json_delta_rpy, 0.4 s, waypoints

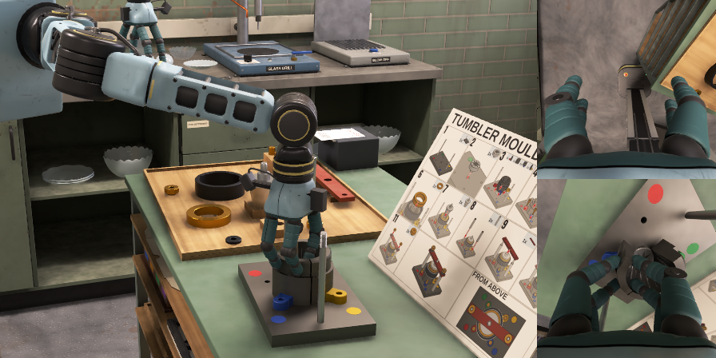R 157 -723 84, 1 0 -100, 97 26 1, 11, tips 18 -14 130, 19 13 130, -19 13 129, -19 -15 130. L 453 113 247, 0 0 -100, 0 -100 0, 112, tips 19 66 131, 19 -66 131, -19 -66 131, -19 66 131. Base. Camera -589 -1473 576, 64 69 -32, 74 -68 1

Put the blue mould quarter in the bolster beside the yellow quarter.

{"right": {"position": {"x": 6.1, "y": 5.8, "z": 49.3}, "rotation": {"roll": 0.0, "pitch": 0.1, "yaw": 1.5}, "grip": 0.17, "thumb": {"thumb_x": 0.0, "thumb_y": -3.6, "thumb_z": 0.5}, "index": {"index_x": 0.0, "index_y": 3.6, "index_z": 0.4}, "middle": {"middle_x": 0.0, "middle_y": 3.5, "middle_z": 0.3}, "ring": {"ring_x": 0.0, "ring_y": -3.7, "ring_z": 0.3}}, "left": {"position": {"x": 0.0, "y": 0.7, "z": 0.0}, "rotation": {"roll": -0.1, "pitch": 0.0, "yaw": 0.0}}}
